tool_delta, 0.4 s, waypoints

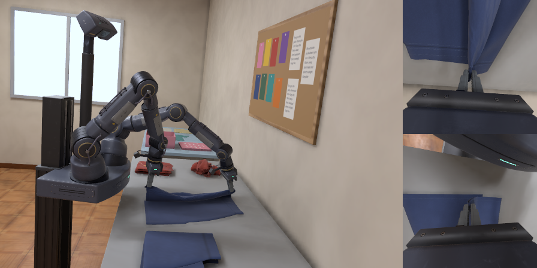R -202 528 1566, -14 98 14, -32 -18 93, 5. L 212 563 1715, 27 93 24, -34 -14 93, 8. Base. Camera 642, 2 16 99, 100 -10 0

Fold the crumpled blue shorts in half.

R499513502501500500502 L501510502500500500497 B505488502
